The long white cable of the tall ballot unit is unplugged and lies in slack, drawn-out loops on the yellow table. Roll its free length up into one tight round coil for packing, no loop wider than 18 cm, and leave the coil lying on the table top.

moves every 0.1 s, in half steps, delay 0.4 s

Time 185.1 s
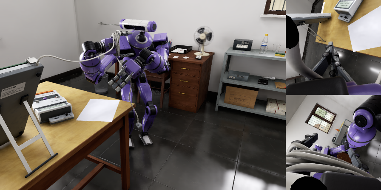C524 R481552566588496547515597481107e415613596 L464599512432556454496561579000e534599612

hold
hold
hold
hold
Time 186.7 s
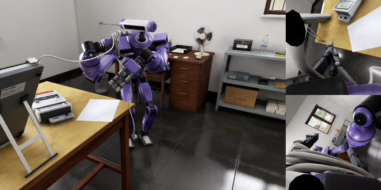C524 R481552566588496547514597481103e414613597 L464598512431556454496560580000e534598612

hold
hold
hold
hold
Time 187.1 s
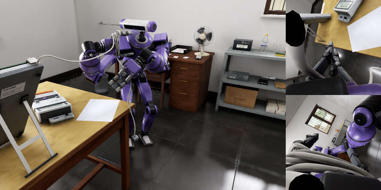C524 R481552566588496547514597481103e414613597 L464598512431556454496560580000e534598612

hold
hold
hold
hold
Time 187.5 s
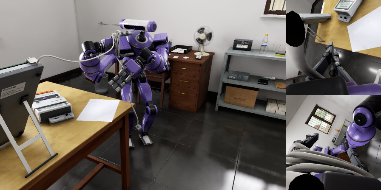C524 R481552566588496547514597481103e414613597 L464598512431556454496560580000e534598612

hold
hold
hold
hold
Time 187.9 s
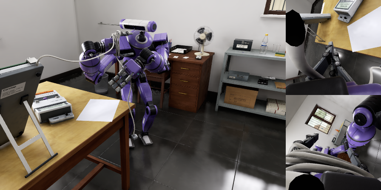C524 R481552566588496547514597481103e414613597 L464598512431556454496560580000e534598612

hold
hold
hold
hold
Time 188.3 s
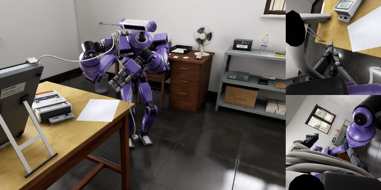C524 R481552566588496547514597481103e414613597 L464598512431556454496560580000e534598612

hold
hold
hold
hold
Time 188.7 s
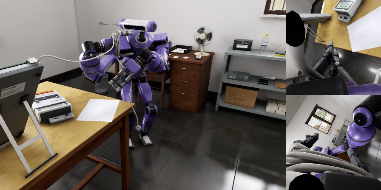C524 R481552566588496547514597481103e414613597 L464598512431556454496560580000e534598612

hold
hold
hold
hold
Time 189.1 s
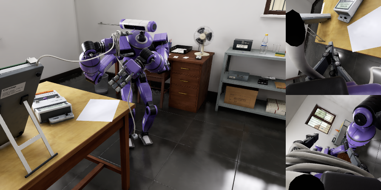C524 R481552566588496547514597481103e414613597 L464598512431556454496560580000e534598612

hold
hold
hold
hold
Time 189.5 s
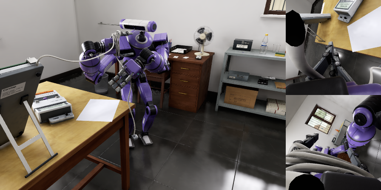C524 R481552566588496547514597481103e414613597 L464598512431556454496560580000e534598612

hold
hold
hold
hold
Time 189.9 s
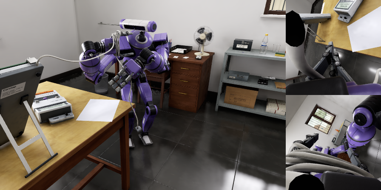C524 R481552566588496547514597481103e414613597 L464598512431556454496560580000e534598612

hold
hold
hold
hold
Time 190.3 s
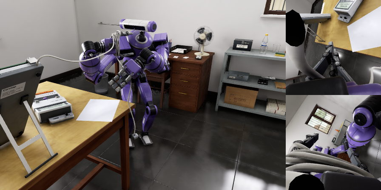C524 R481552566588496547514597481103e414613597 L464598512431556454496560580000e534598612

hold
hold
hold
hold
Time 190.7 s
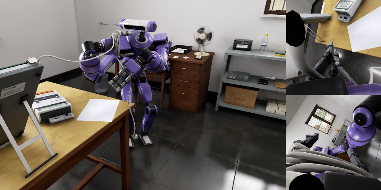C524 R481552566588496547514597481103e414613597 L464598512431556454496560580000e534598612

hold
hold
hold
hold
